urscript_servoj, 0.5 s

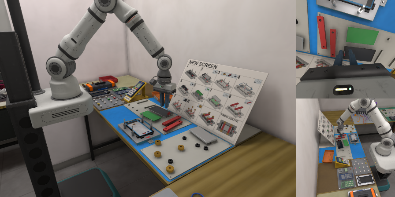R joints 39 38 105 0 37 -58, 471 -333 905, 0 0 -100, -32 95 0, 18. Torso joints 543. Base. Camera -90 -1068 1305, 49 79 -37, 84 -54 -3
servoj([0.6796, 0.6715, 1.8322, -0.0051, 0.6390, -1.0051])
rq_move(212)
set_torso([0.543])
set_base([0.000, 0.000, 0.0000])

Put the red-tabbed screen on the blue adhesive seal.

servoj([0.6407, 0.7501, 1.7498, 0.0066, 0.6448, -0.7558])
set_base([0.000, 0.000, 0.0002])
